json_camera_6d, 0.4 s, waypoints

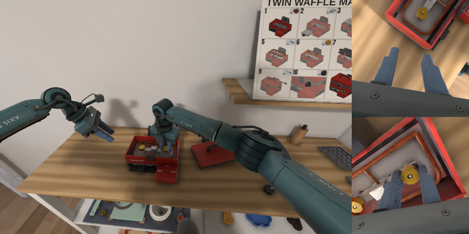R -44 141 589, 0 81 59, 91 24 -34, 25. L -262 73 529, 47 62 64, 32 55 -77, 36. Base. Head 4 36. Camera 523, 0 -81 -58
{"right": {"position": [-0.044, 0.141, 0.589], "rotation": [0.415, -0.534, 0.736, 0.910, 0.242, -0.338], "gripper": 0.025}, "left": {"position": [-0.262, 0.073, 0.529], "rotation": [0.824, -0.563, -0.058, 0.322, 0.550, -0.770], "gripper": 0.036}, "base": [0.000, 0.000, 0.000], "head": [0.073, 0.621]}

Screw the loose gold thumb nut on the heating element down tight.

{"right": {"position": [-0.044, 0.141, 0.589], "rotation": [0.460, -0.521, 0.719, 0.888, 0.268, -0.374], "gripper": 0.016}, "left": {"position": [-0.262, 0.072, 0.529], "rotation": [0.824, -0.563, -0.058, 0.322, 0.551, -0.770], "gripper": 0.036}, "base": [0.000, 0.000, 0.000], "head": [0.073, 0.624]}
